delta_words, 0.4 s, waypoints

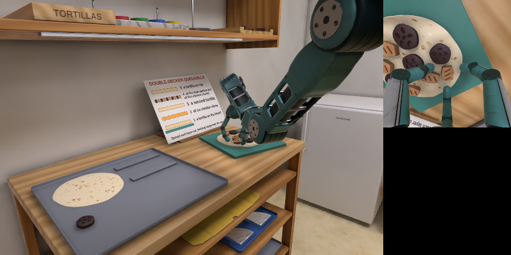R 181 344 982, 0 100 0, -61 0 -79, 60, tips 0 -39 152, 33 19 152, -33 19 152. Base. Camera 384, -1 28 96, 100 3 0

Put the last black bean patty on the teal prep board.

R left 28 up 33 near 31 ccw 5 close 1t500500500i500500500m500500500 B500500500
